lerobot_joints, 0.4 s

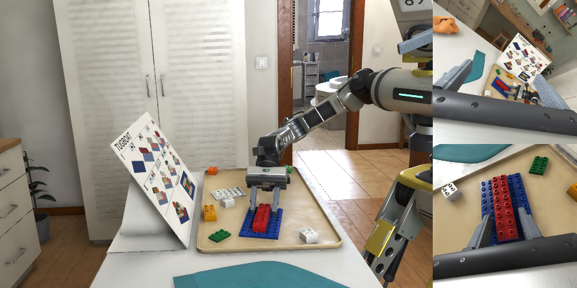R joints 36 47 -50 107 -114 44 -12, 495 -102 831, 46 64 -62, 81 -58 0, 47. L joints 31 90 22 138 -83 63 61, 360 232 1216, 84 -41 -36, -25 -87 42, 110. Torso joints 357. Base. Camera 935 713 1263, -35 -90 -26, -93 37 -5
{"right_j1.pos": 36.3, "right_j2.pos": 47.1, "right_j3.pos": -50.1, "right_j4.pos": 107.0, "right_j5.pos": -113.7, "right_j6.pos": 44.1, "right_j7.pos": -12.2, "right_grip.pos": 43, "left_j1.pos": 30.7, "left_j2.pos": 89.6, "left_j3.pos": 22.4, "left_j4.pos": 138.5, "left_j5.pos": -83.0, "left_j6.pos": 63.3, "left_j7.pos": 60.6, "left_grip.pos": 100, "t1.pos": 356.9, "forward.pos": 0.0, "left.pos": 0.0, "turn_left.pos": 0.0}

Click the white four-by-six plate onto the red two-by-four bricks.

{"right_j1.pos": 36.9, "right_j2.pos": 47.7, "right_j3.pos": -49.4, "right_j4.pos": 108.4, "right_j5.pos": -114.4, "right_j6.pos": 45.4, "right_j7.pos": -9.8, "right_grip.pos": 73, "left_j1.pos": 30.7, "left_j2.pos": 89.6, "left_j3.pos": 22.4, "left_j4.pos": 138.5, "left_j5.pos": -83.0, "left_j6.pos": 63.3, "left_j7.pos": 60.6, "left_grip.pos": 100, "t1.pos": 357.0, "forward.pos": 0.0, "left.pos": 0.0, "turn_left.pos": 0.0}
